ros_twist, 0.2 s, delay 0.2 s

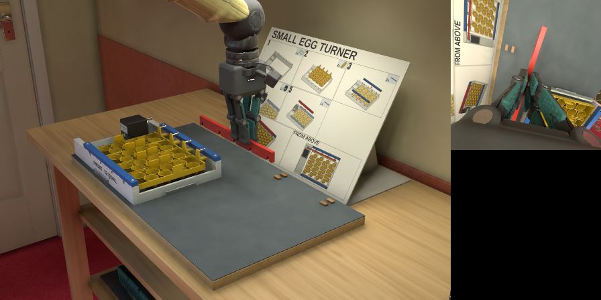R 803 -562 121, 0 -1 -100, -95 33 0, 7. Camera -108 -1208 573, 73 56 -40, 60 -80 -2

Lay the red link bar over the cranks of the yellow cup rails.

twist: {linear: {x: -0.008, y: 0.268, z: 0.001}, angular: {x: 0.00, y: 0.00, z: 0.00}}
gripper: {position: 0.000}
